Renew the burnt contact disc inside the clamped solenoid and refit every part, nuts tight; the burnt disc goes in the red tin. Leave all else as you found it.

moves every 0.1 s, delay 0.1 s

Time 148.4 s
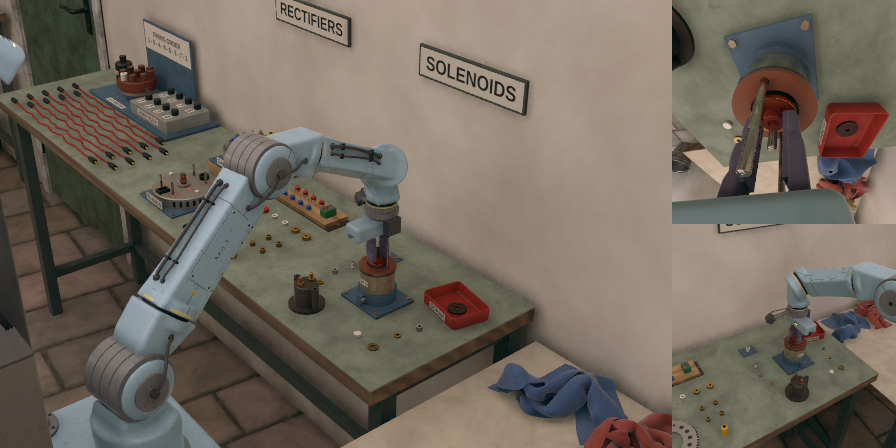C529 R522746660500600500580500561025e467668606

hold
R501495500
R502485501
R502471500
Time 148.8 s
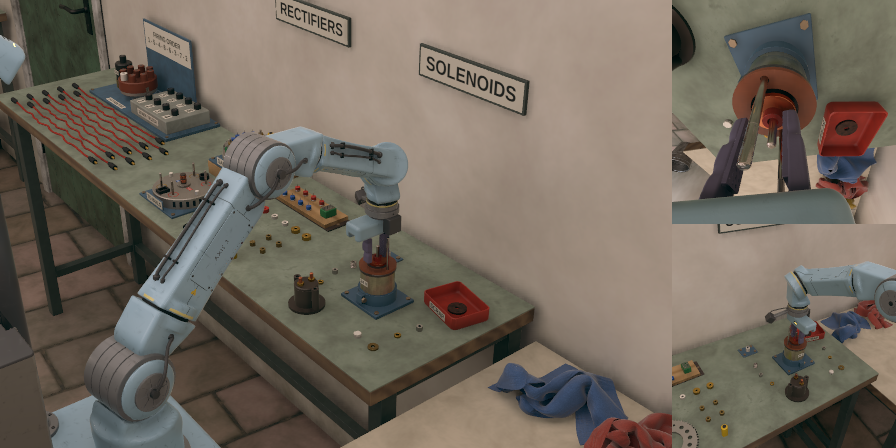C529 R522744660500600500580500561030e467668606

R501459497
R500455492
R499461486
R498474479
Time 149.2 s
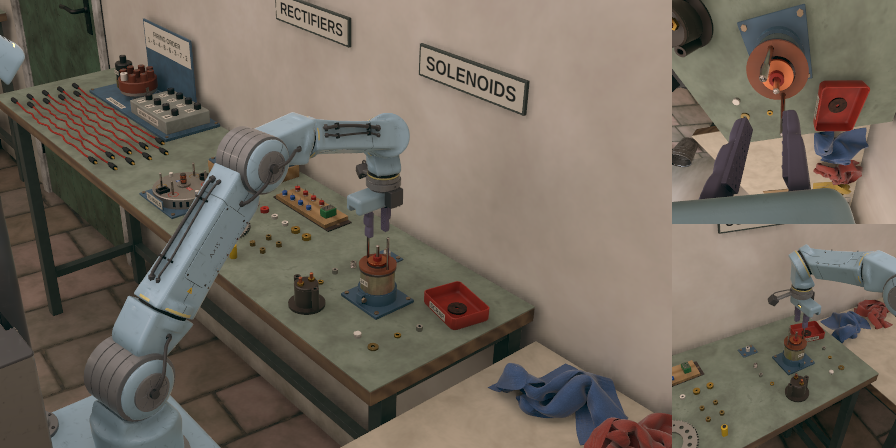C529 R522727658500600500580500561030e464664603

R498490472
R498507468
R498523464
R497534463
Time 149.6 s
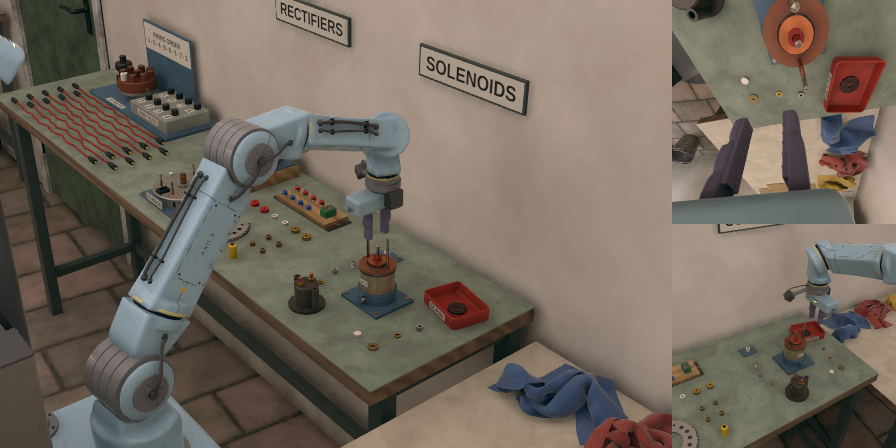C529 R521726645500600500579500561030e461657595

R497539464
R497541468
R498543470
R498542472500500501500
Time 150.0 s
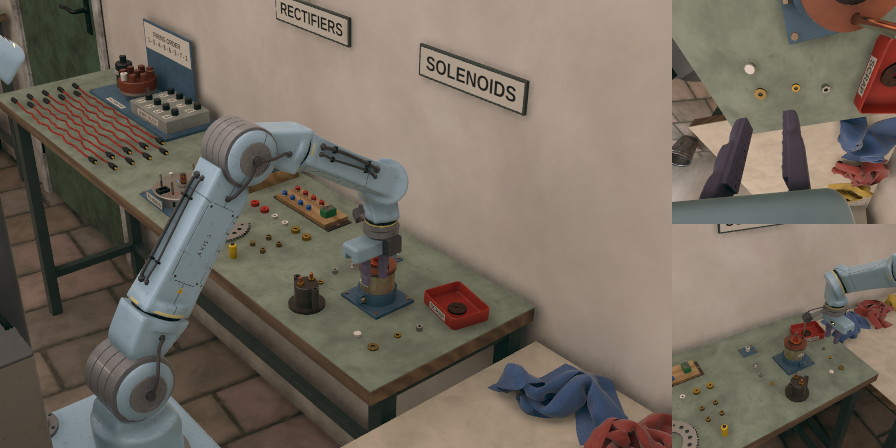C529 R520743630501600500580500561030e460654589

R498541474
R499536479
R499529484e512506497
R499520491
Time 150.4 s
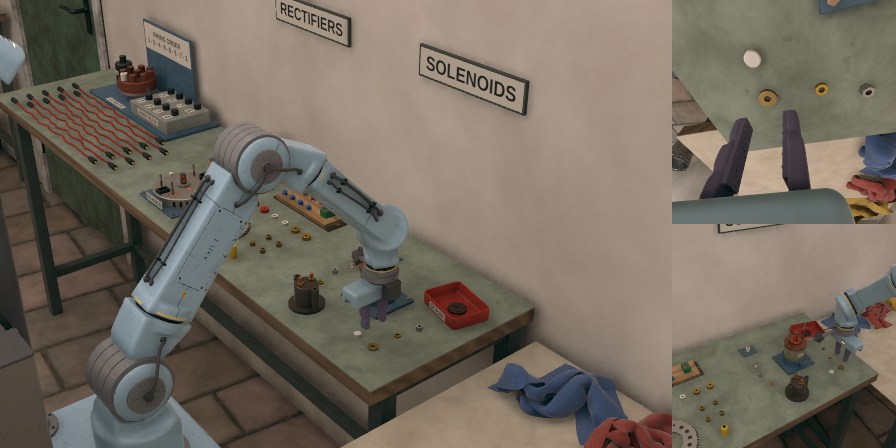C529 R520760620500600500580500561030e465656587

R499513496
R500507500
hold
R500500500
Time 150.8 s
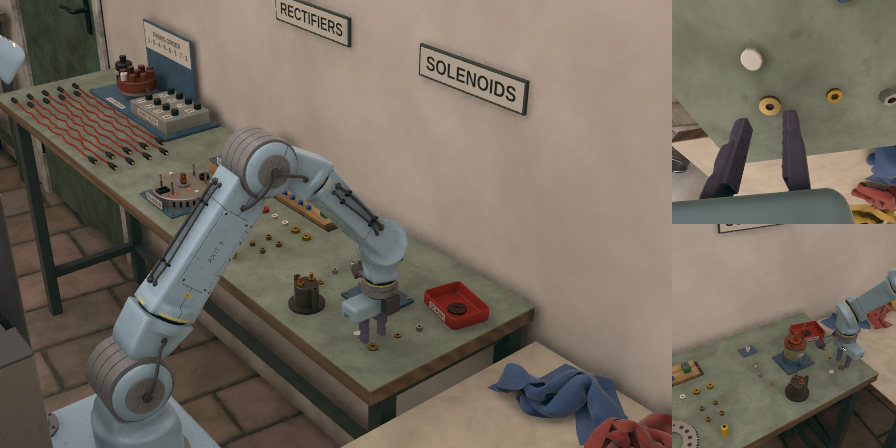C529 R519765618500600500580500561030e468658587

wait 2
R500505500
R500510499
R500512499
R500510500
